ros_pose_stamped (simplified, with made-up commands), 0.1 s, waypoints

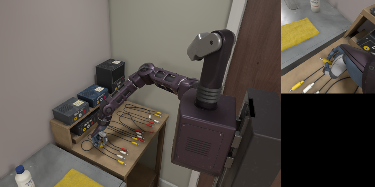R 488 -89 858, -49 21 -85, 85 32 -41, 1, tips 15 29 90, 17 47 91, 5 38 53, -9 36 47, -18 35 43. Base. Camera 56 538 1619, 30 -80 -51, -93 -37 3
pose: {position: {x: 0.4877, y: -0.0891, z: 0.8579}, orientation: {x: -0.580, y: -0.766, z: 0.068, w: 0.267}}
gripper: {position: 0.0008}
thumb: {thumb_x: 0.0149, thumb_y: 0.0290, thumb_z: 0.0897}
index: {index_x: 0.0169, index_y: 0.0471, index_z: 0.0911}
middle: {middle_x: 0.0053, middle_y: 0.0377, middle_z: 0.0529}
ring: {ring_x: -0.0086, ring_y: 0.0356, ring_z: 0.0470}
little: {little_x: -0.0182, little_y: 0.0350, little_z: 0.0427}
base: {forward: 0.0000, left: 0.0000, turn_left: 0.000}

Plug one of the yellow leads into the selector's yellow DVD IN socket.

pose: {position: {x: 0.5210, y: -0.1190, z: 0.8579}, orientation: {x: -0.843, y: -0.457, z: -0.051, w: 0.279}}
gripper: {position: 0.0000}
thumb: {thumb_x: 0.0168, thumb_y: 0.0413, thumb_z: 0.0832}
index: {index_x: 0.0178, index_y: 0.0356, index_z: 0.0841}
middle: {middle_x: 0.0054, middle_y: 0.0369, middle_z: 0.0535}
ring: {ring_x: -0.0086, ring_y: 0.0357, ring_z: 0.0469}
little: {little_x: -0.0179, little_y: 0.0346, little_z: 0.0433}
